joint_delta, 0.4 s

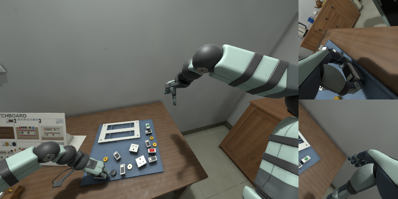R joints 153 40 57 100 71 -16 -33, 511 -232 1127, 0 0 -100, 100 0 0, 81, tips 13 -10 103, 18 89 104, 3 90 105, -11 90 102. L joints 94 57 75 112 55 -26 -138, 377 169 814, 0 0 -100, 32 95 0, 38, tips 13 -15 104, 20 -65 105, 5 -65 105, -8 -34 49. Torso joints 665. Base. Camera 139 -22 1414, 78 -21 -59, -26 -97 0

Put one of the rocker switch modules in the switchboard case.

R501499501500501499500500 L571549560538564441559485t501487498i499507499m500507498r500499498 T499 B500500500
